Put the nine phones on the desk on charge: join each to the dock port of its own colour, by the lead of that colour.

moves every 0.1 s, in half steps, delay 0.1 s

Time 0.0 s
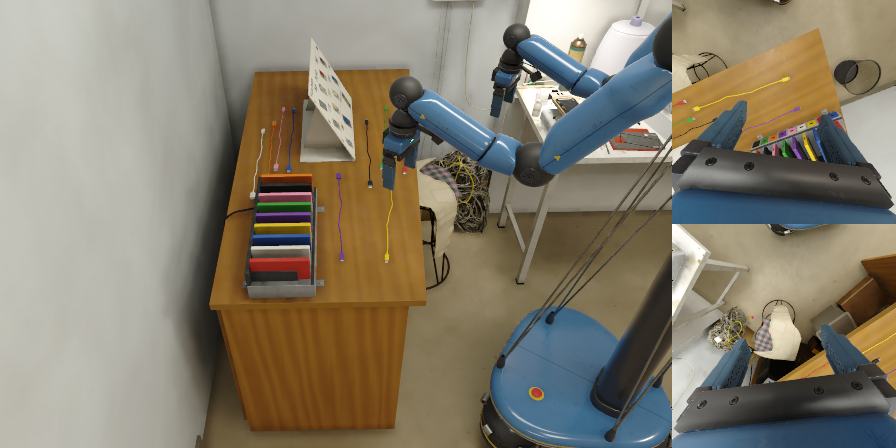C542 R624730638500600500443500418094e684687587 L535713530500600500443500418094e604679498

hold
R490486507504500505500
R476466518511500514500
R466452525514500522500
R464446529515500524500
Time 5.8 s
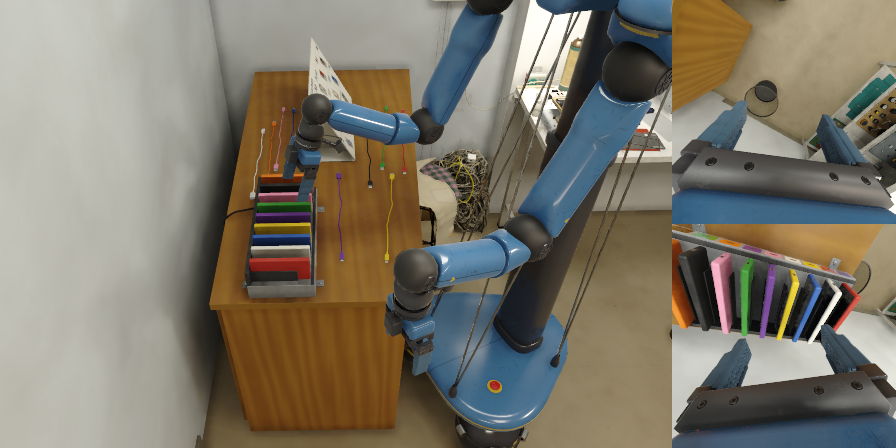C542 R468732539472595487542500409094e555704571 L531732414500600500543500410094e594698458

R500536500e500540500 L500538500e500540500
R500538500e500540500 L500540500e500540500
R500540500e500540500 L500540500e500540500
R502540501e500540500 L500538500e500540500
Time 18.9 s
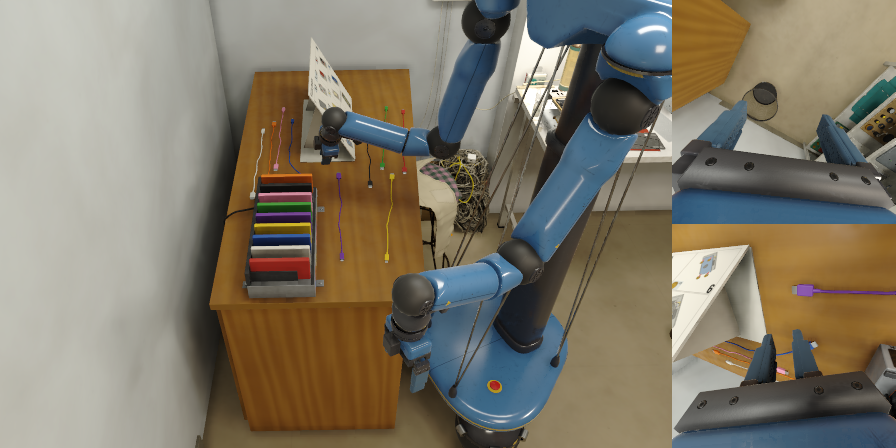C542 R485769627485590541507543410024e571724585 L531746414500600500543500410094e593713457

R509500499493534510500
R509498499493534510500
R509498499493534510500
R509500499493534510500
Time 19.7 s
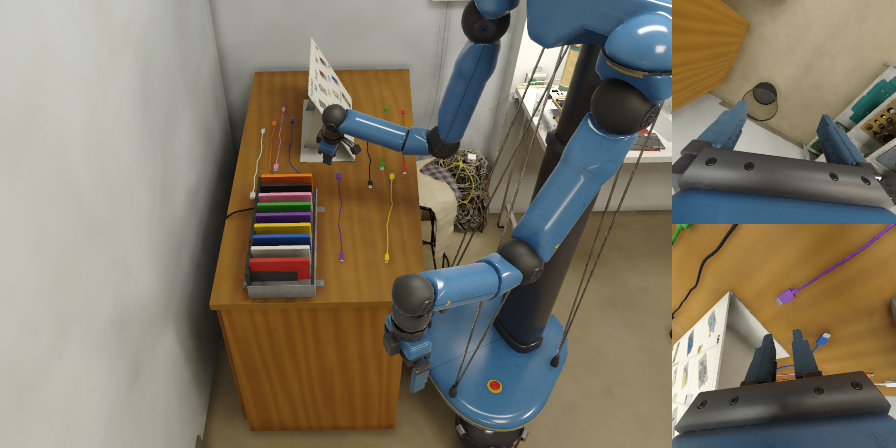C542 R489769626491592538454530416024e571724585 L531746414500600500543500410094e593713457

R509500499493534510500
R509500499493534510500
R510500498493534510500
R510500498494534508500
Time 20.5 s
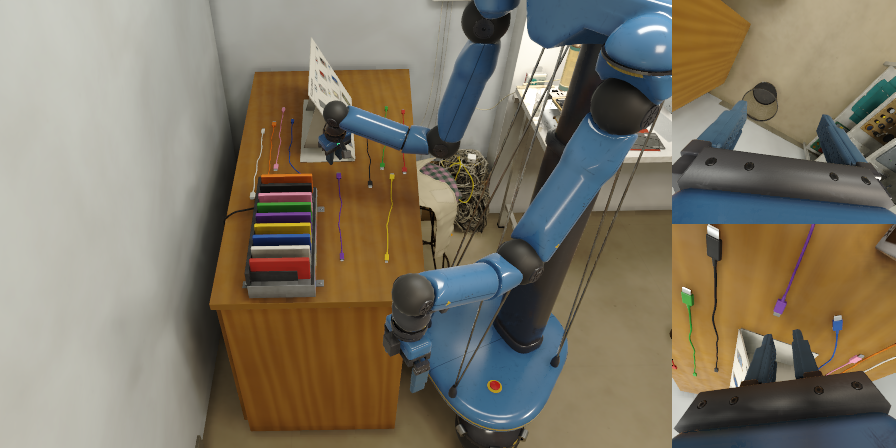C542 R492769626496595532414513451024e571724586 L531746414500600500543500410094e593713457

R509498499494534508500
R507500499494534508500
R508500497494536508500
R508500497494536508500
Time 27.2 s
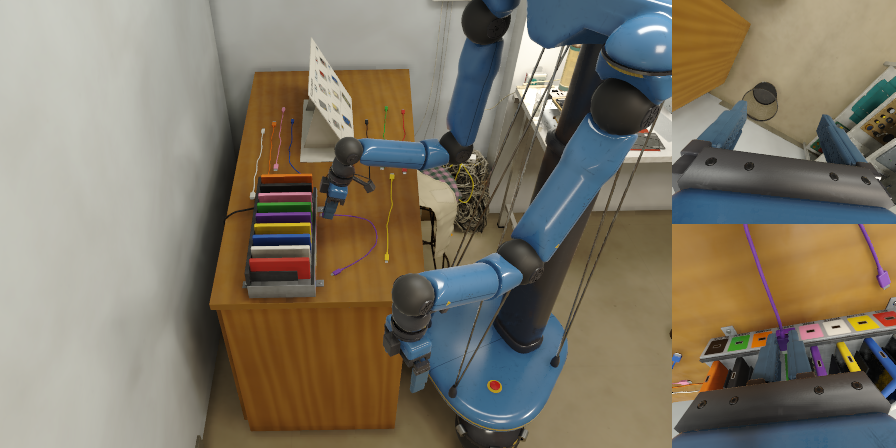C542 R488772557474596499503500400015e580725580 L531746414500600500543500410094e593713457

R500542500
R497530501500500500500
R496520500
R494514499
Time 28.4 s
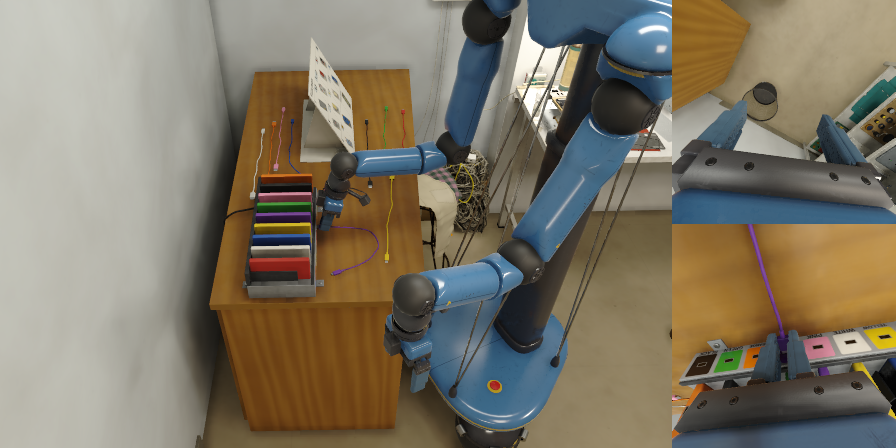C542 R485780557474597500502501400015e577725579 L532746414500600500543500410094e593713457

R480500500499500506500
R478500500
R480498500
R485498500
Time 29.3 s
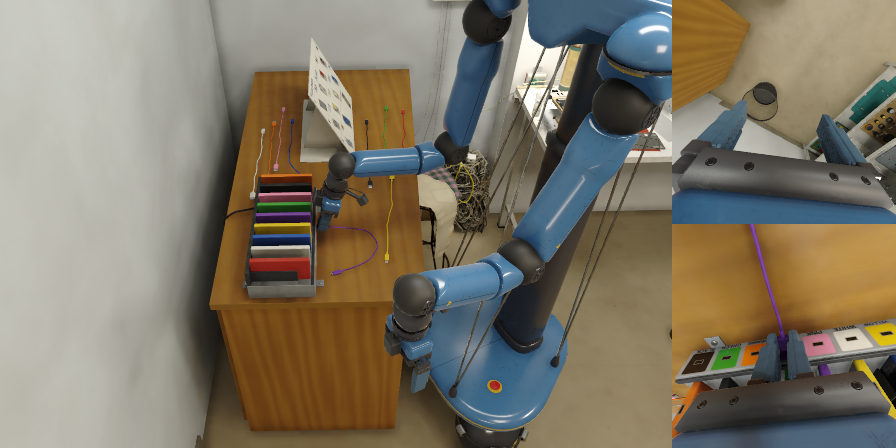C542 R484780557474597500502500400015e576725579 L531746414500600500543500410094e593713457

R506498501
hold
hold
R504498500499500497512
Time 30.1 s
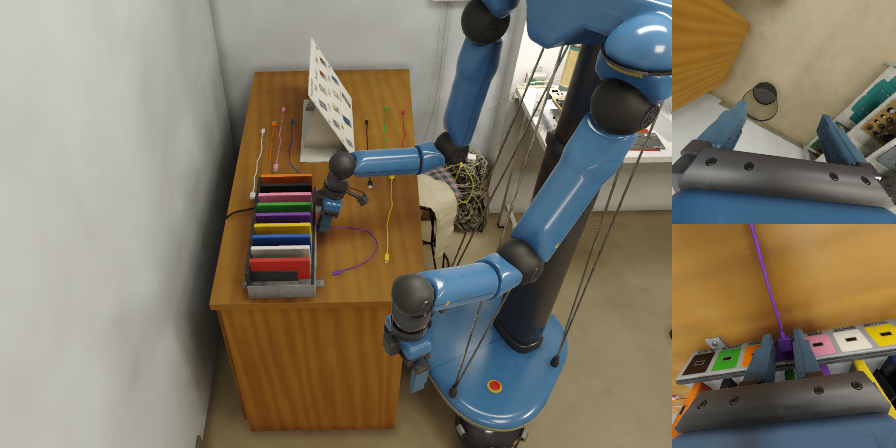C542 R485780557474597499502500400027e577725579 L531746414500600500543500410094e593713457

hold
R500486500
R500458500
R504432502
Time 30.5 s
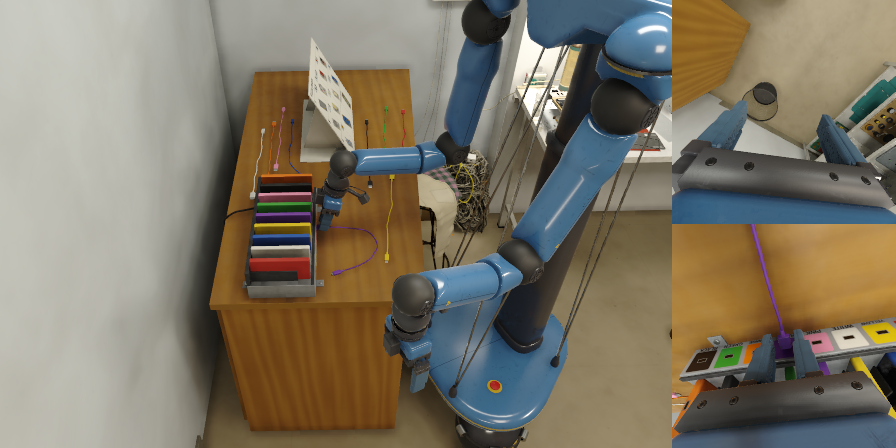C542 R485776557474597499502500400027e577725579 L531746414500600500543500410094e593713457

R508418501502502501500
R504414500500502504500
R496412498499500508500
R487416499500498511500
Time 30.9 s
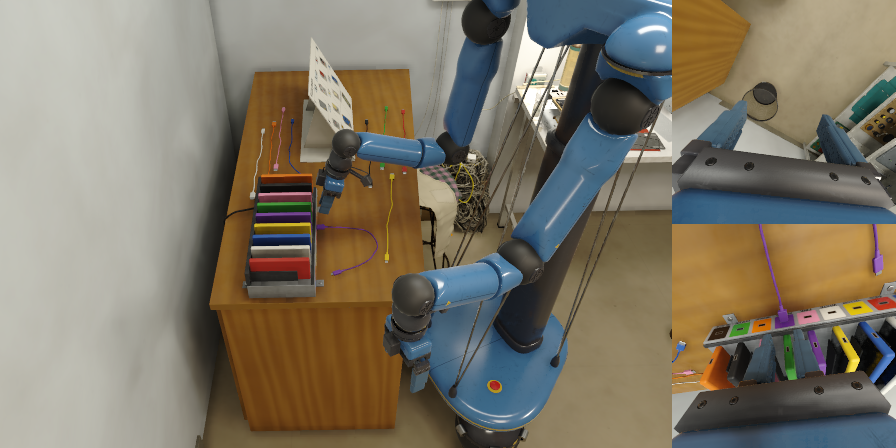C542 R485757557470595499502500400027e576725579 L531746414500600500543500410094e593713457

R479424498501498513500
R482444497499500513500
R492474499
hold
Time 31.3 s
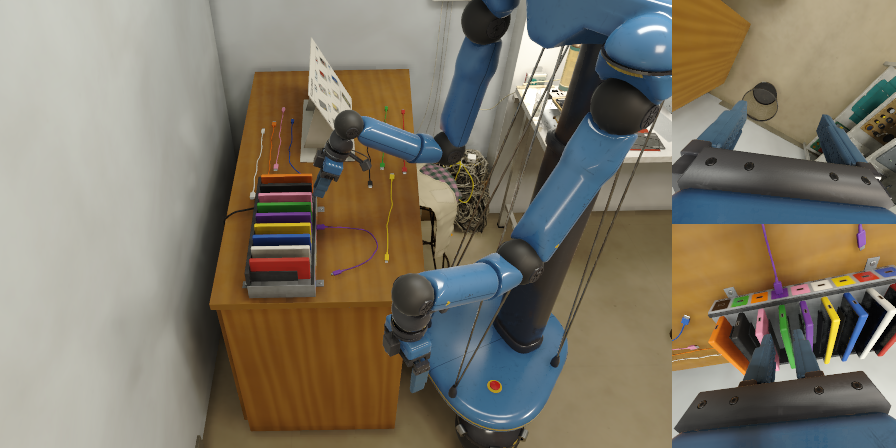C542 R482745556463593499502500400027e573725578 L531746414500600500543500410094e593713457

hold
R500500500
B501496500
B505484500
B509471499
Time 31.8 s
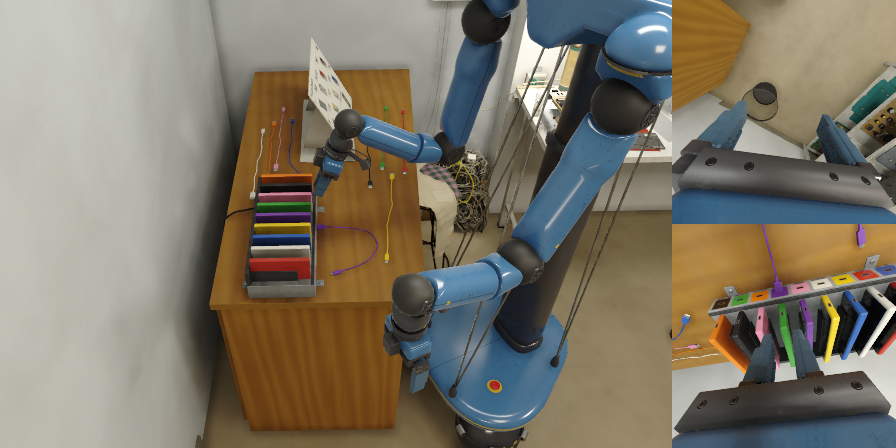C542 R482745557463593499502500400027e571725580 L531746414500600500543500410094e591713460

B510464498
B509468498
B506481499
hold
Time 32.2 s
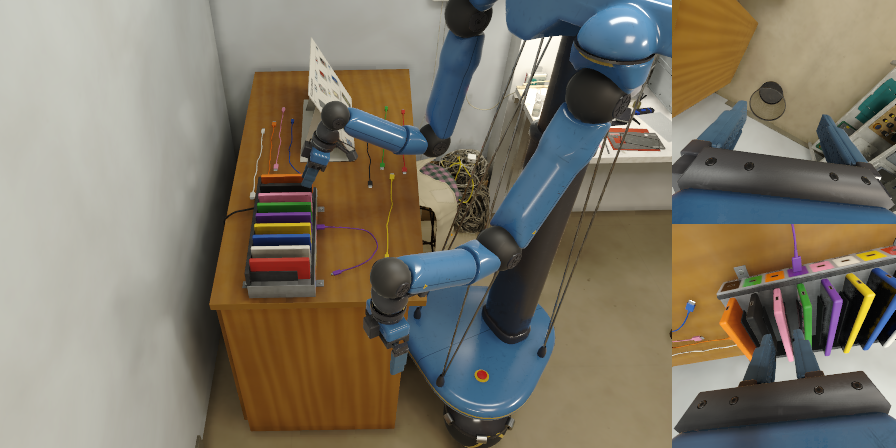C542 R470746570463593498502499400027e562725590 L519746427501600499542499409094e582713470

hold
hold
hold
hold
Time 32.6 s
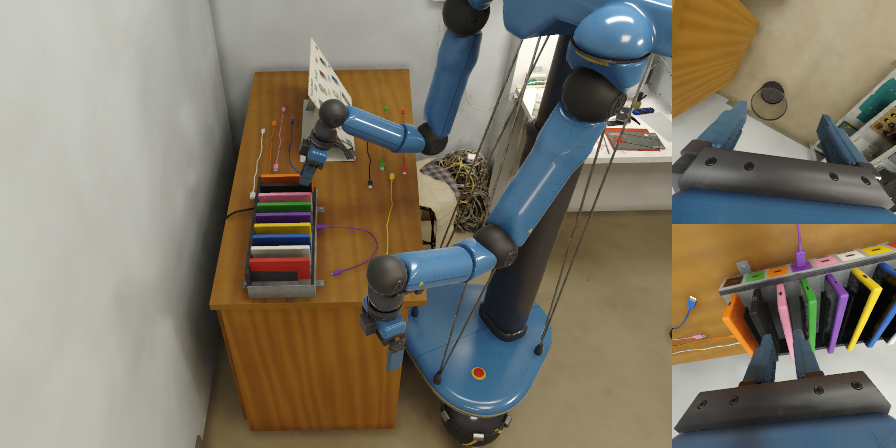C542 R473745567463593499502500400027e563725590 L521746425500600501543501410094e583713469

hold
hold
hold
hold
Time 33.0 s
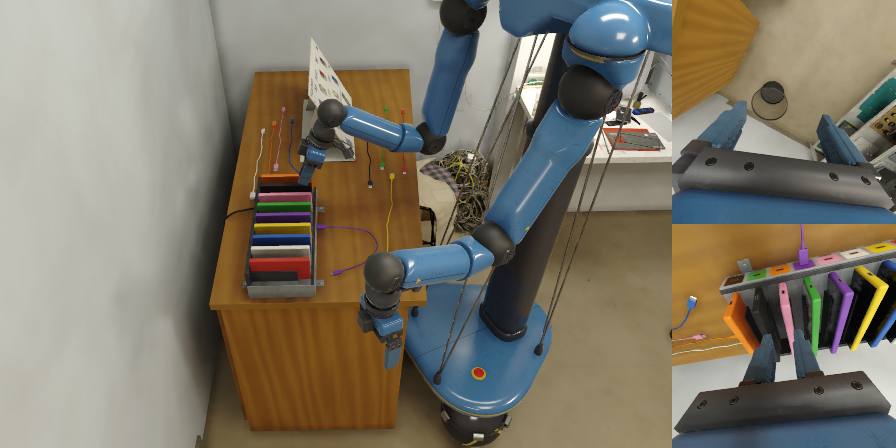C542 R471746570463593499502499400027e563725590 L519746427500600500542500409094e582713470

R499498502500502500497
R485504526501516498500
R471506548500530496500
R465506557500536496500
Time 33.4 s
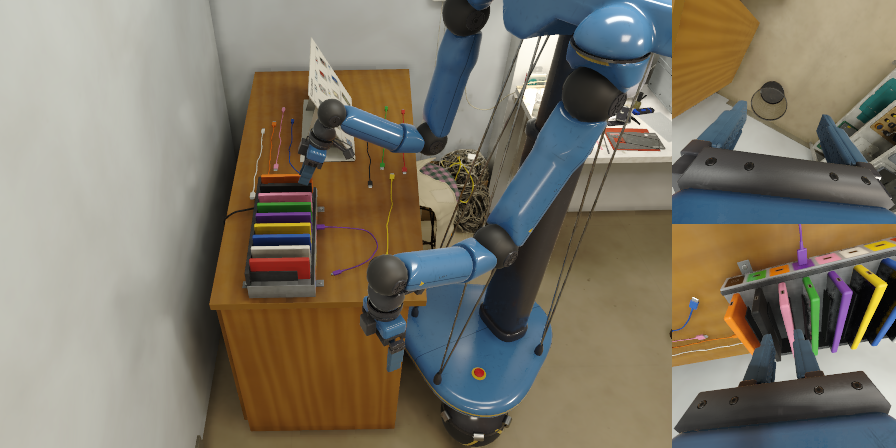C542 R469746572464593502494500400025e560724590 L520746426500600500543500410094e582713469

R468504556502538496500
R470504555502538496500
R470504555502536496500
R471508557502536496500
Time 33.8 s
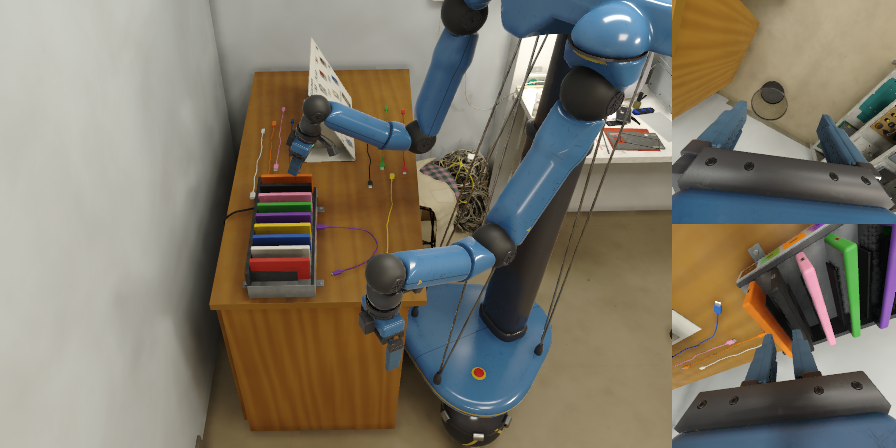C542 R462747585469594512466500406024e552723590 L520746426500600500543500409094e582713469

R471510559502538496500
R471512557502538496500
R473514558501536498500
R476518557501536498500
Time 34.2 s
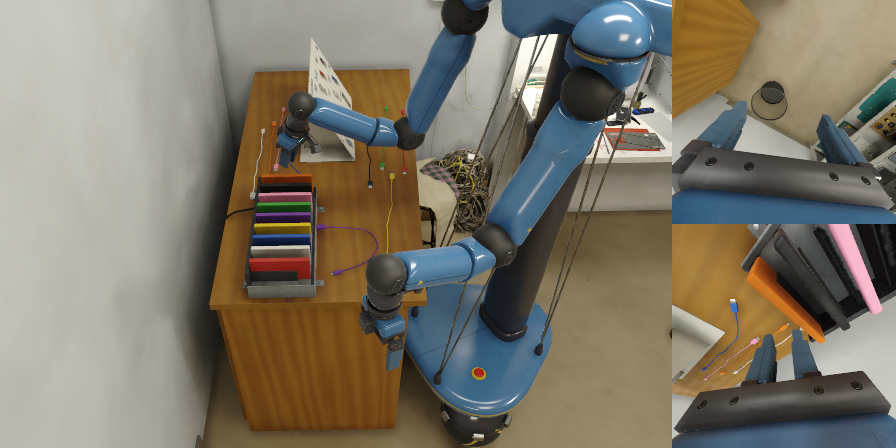C542 R456750598477595520441503420024e544720592 L520746426500600500543500409094e582713469

R476520557501538498500
R476522557501538498500
R478526558500536500500
R480528559502536501500
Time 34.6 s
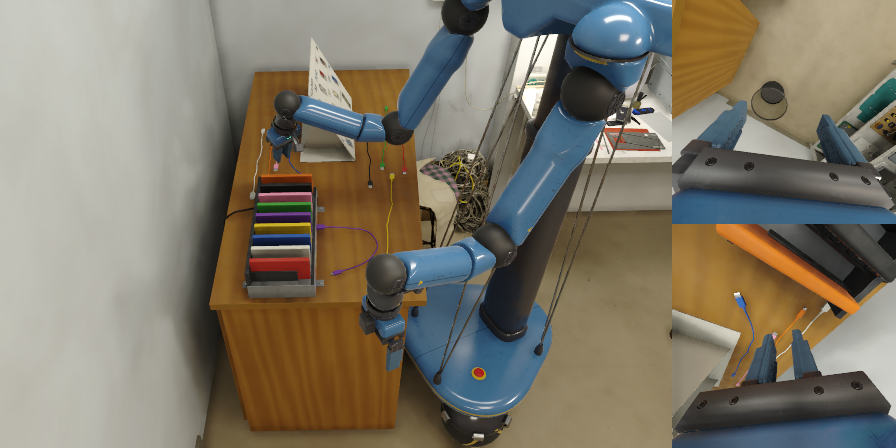C542 R450755610485595526420504440024e536717595 L520746426500600500543500409094e582713469

R482526558502536501500
R482526558500536500500
R482526558499538502500
R484526558500538504500
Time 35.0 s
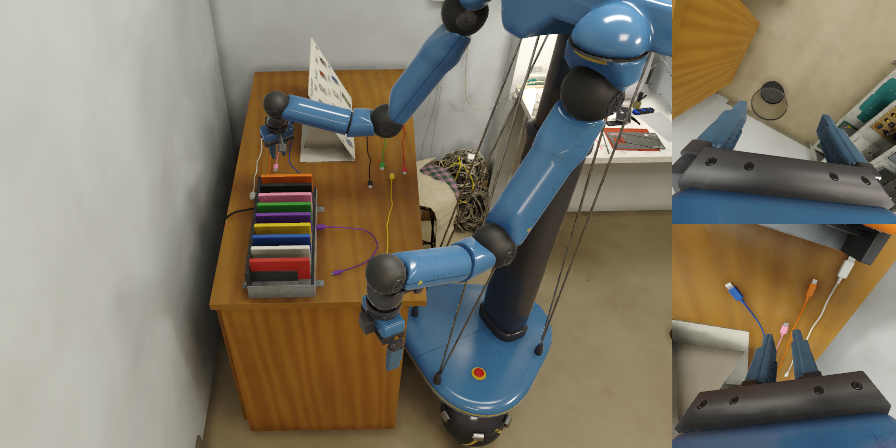C542 R446761624493595529407504465024e528712599 L520746426500600500543500409094e582713469

R485526557500536504500
R485526557500536504500
R486522553502532505500
R492512534500520504500
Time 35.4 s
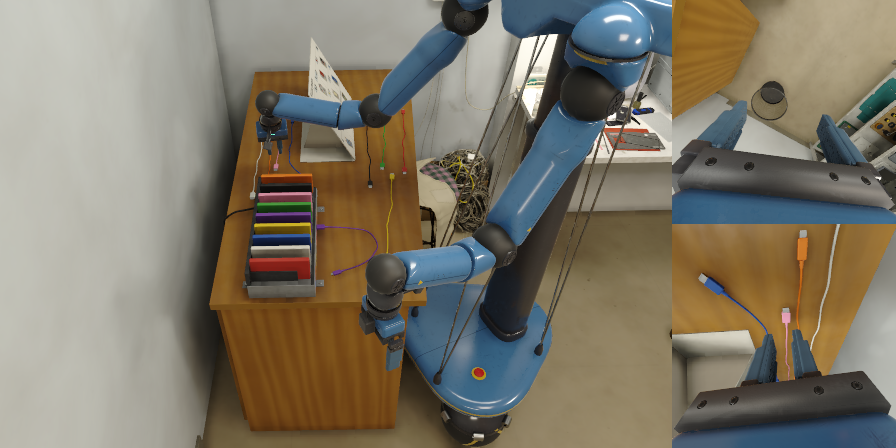C542 R442767636499595531400501492024e521707604 L520746426500600500543500409094e582713469

hold
hold
hold
R500528500
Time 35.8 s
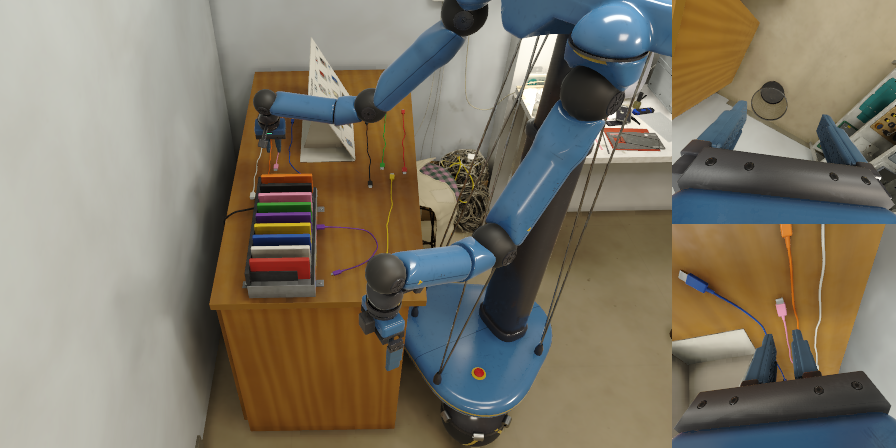C542 R442768639499595531400500498024e520707605 L520746426500600500543500409094e582713469

R499554502
R501558503501500498500
R499552502
R500542500
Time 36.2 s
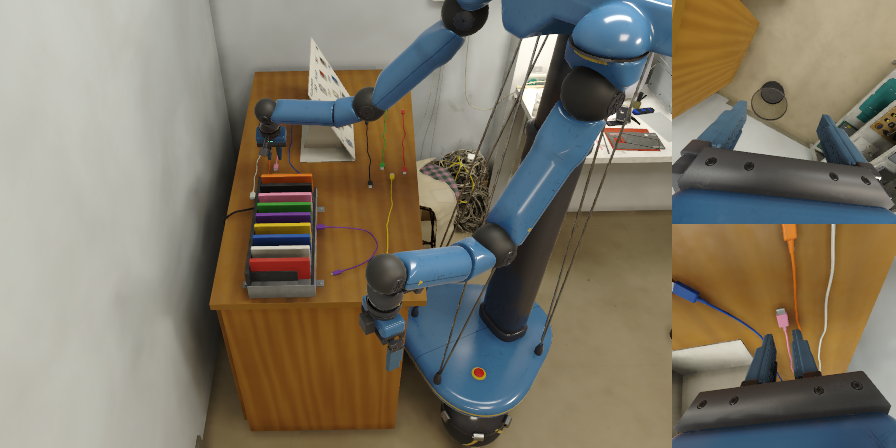C542 R442779639500595531400501498024e517704606 L520746426500600500543500409094e582713469

R500530500
R500520500
R500516500
hold
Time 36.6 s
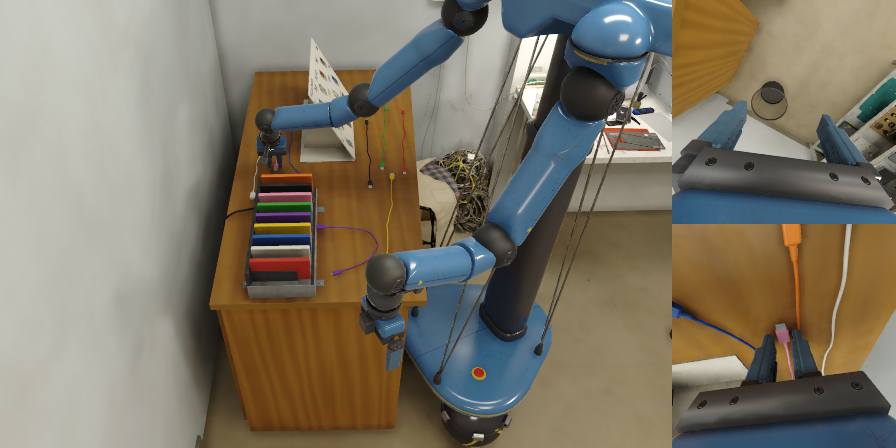C542 R442785639500595531400501498024e515702606 L520746426500600500543500409094e582713469

hold
R502504501
R502504501500500500476
hold
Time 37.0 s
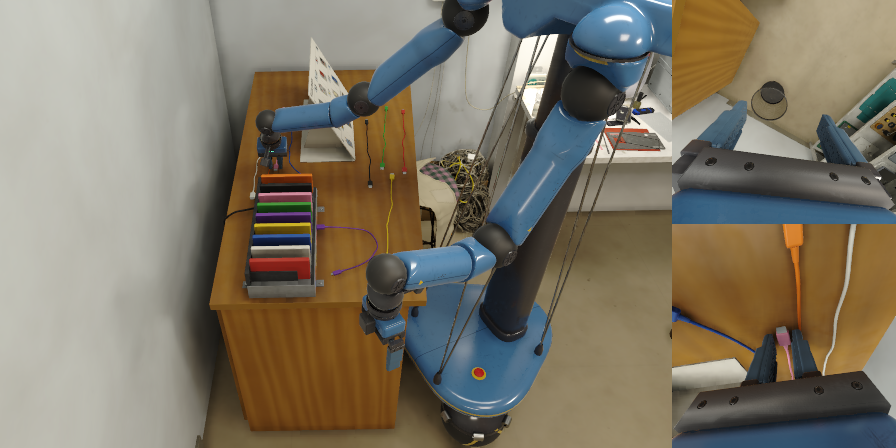C542 R441786639499595531400500498023e515702606 L520746426500600500543500409094e582713469

hold
hold
hold
hold
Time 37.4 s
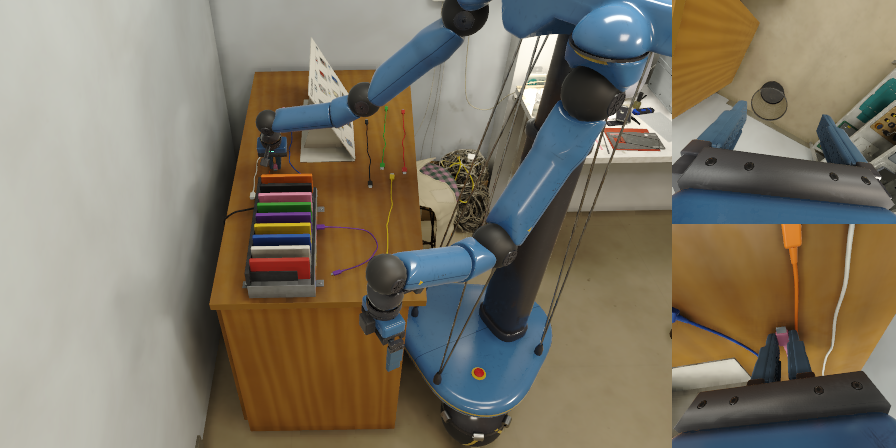C542 R441786639499595531400500498015e515702606 L520746426500600500543500409094e582713469

R502502501
R503494503
R504482506
R501470509
R500464511
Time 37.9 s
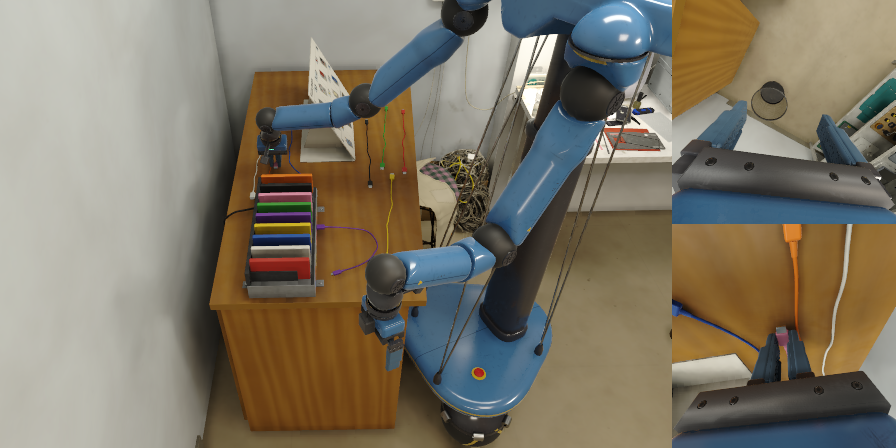C542 R442782640500595531400500498015e517704606 L520746426500600500543500409094e582713469

R500474506
hold
hold
R500500500
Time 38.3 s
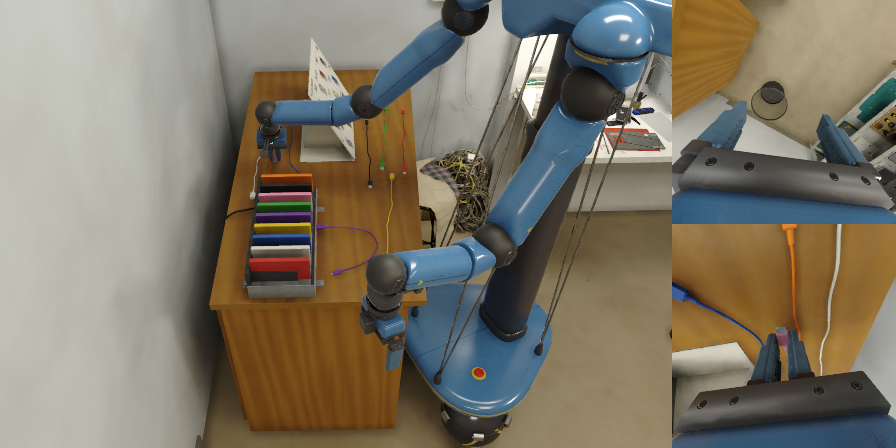C542 R441779641500595531400500498015e518704606 L520746426500600500543500409094e582713469

R501498498500498500500
R508494486501486498500
R516488472499474497500
R523486466499468497500
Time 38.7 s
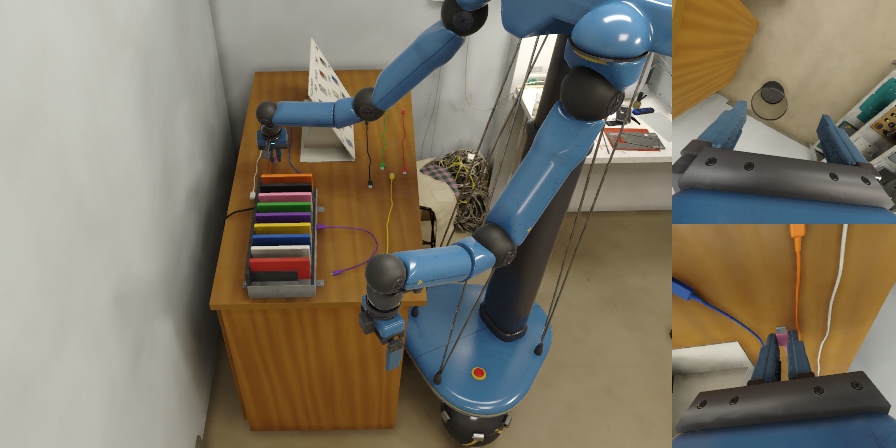C542 R443778638498595531401501488015e522708605 L520746426500600500543500409094e582713469

R524486464499466497500
R526494465498466499500
R528504469497466501500
R531518472499468502500
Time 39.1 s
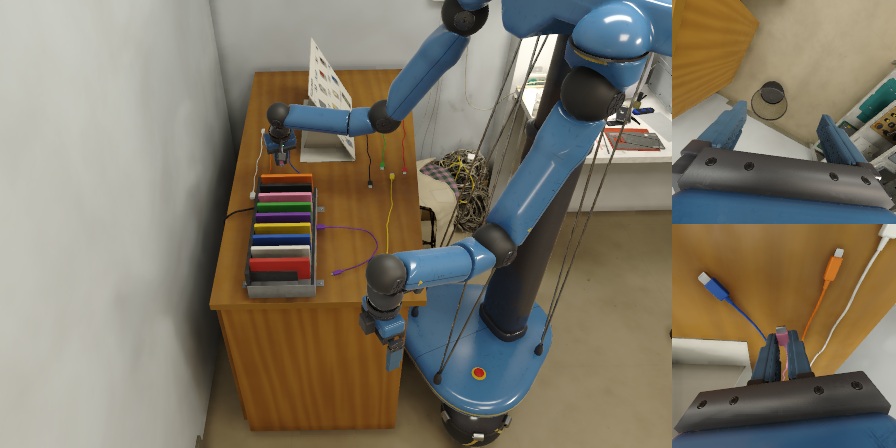C542 R449777631490596528407501462015e533715601 L520746426500600500543500409094e582713469

R530528476503472503500
R518532484501482503500
R505534493
R500528500
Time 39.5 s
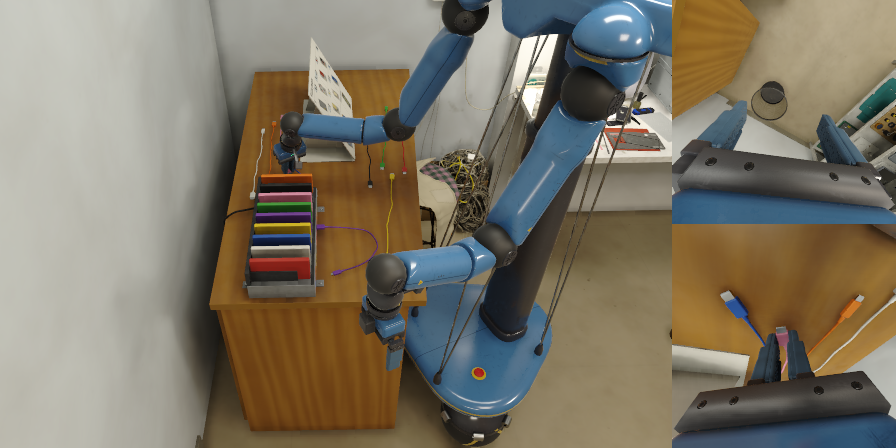C542 R453783627485595527414500450015e540719599 L520746426500600500543500409094e582713469

R499520502
R499510502
R500502500
hold
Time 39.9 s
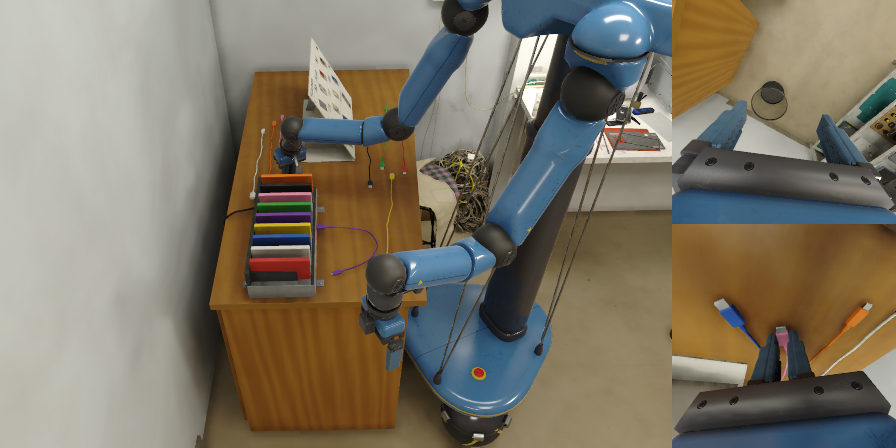C542 R453786627484595527414500450015e540718599 L520746426500600500543500409094e582713469

hold
R500502500500500500510
hold
hold
hold
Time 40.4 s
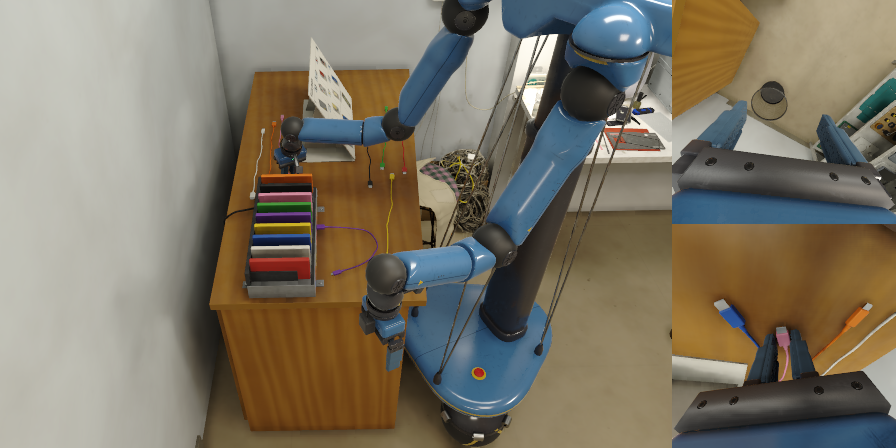C542 R453786627485595527414500450025e540719599 L520746426500600500543500409094e582713469

R500494500
R500462500
R500430500500498500500
R498426499500488496500
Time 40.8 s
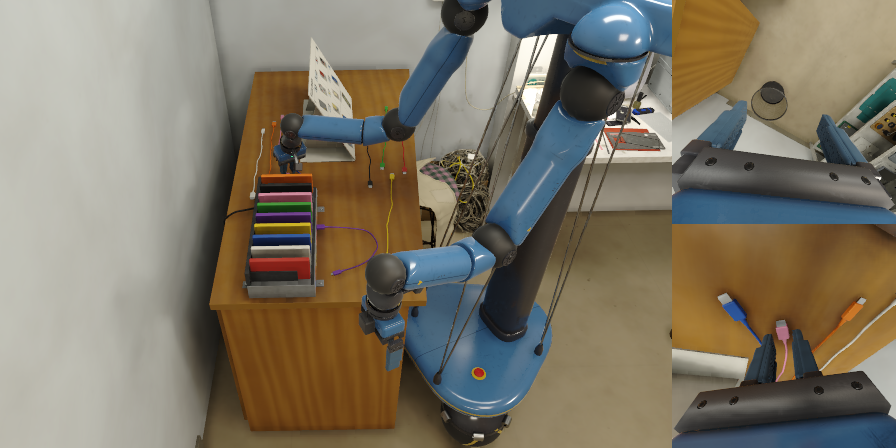C542 R452778627484595527414500449025e541719599 L520746426500600500543500409094e582713469

R497444497499476493500
R493470497499470491500
R491490496499466491500
R492498494499464491500
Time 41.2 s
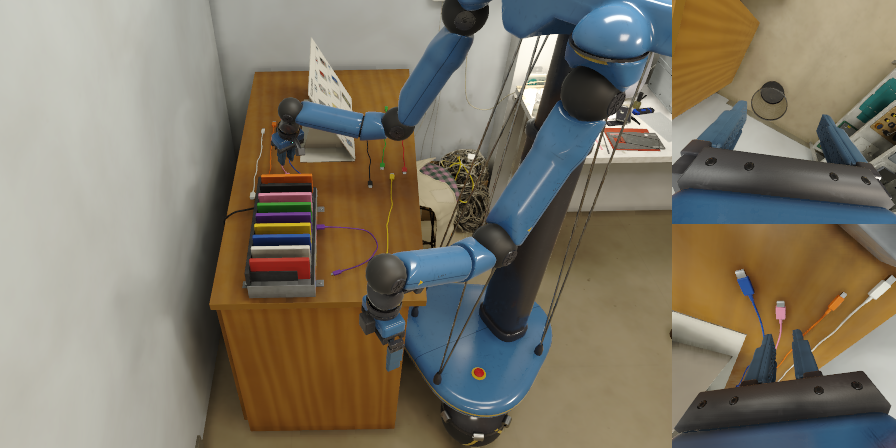C542 R451771626484596523427504432025e539718600 L520746426500600500543500409094e582713469

R493500495499464491500
R493500495498464490500
R493498495498464490500
R493498495499464493500
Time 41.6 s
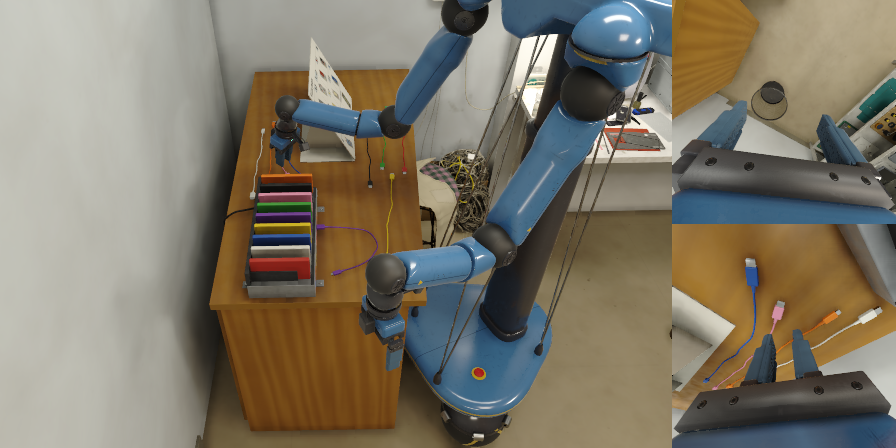C542 R450770625486597518449508414025e537717601 L520746426500600500543500409094e582713469

R495498496499464493500
R495498496499464493500
R495498496499462493500
R495498496499462493500
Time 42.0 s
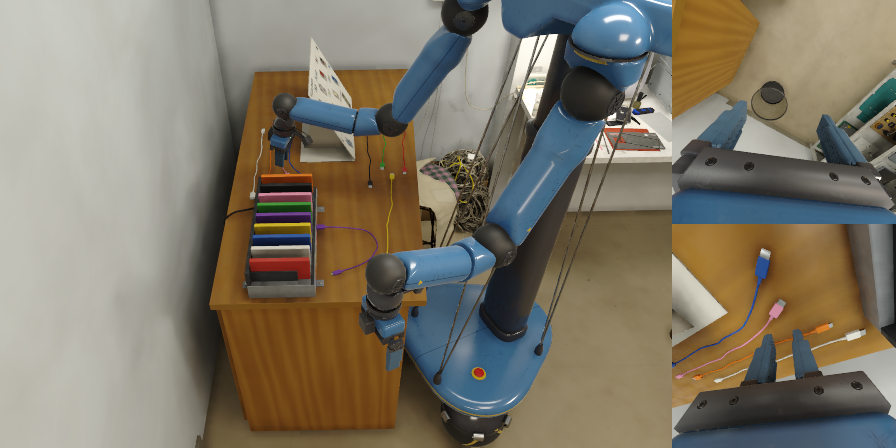C542 R448770624487598513476509403025e535716602 L520746426500600500543500409094e582713469

R493498495499464493500
R495498496499464493500
R497498497499464493500
R495498496498464495500
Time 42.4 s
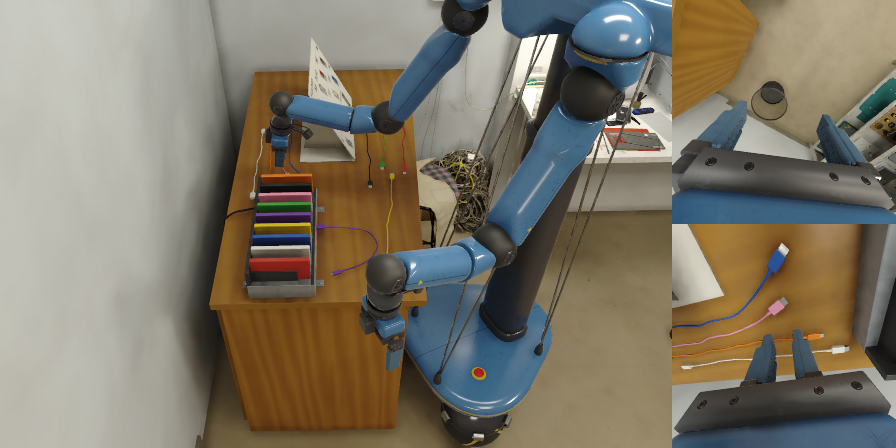C542 R447770623489599508504509400025e532714602 L520746426500600500543500409094e582713469

R495498496498464495500
R496498498498464495500
R496498498498462495500
R497498497498462495500
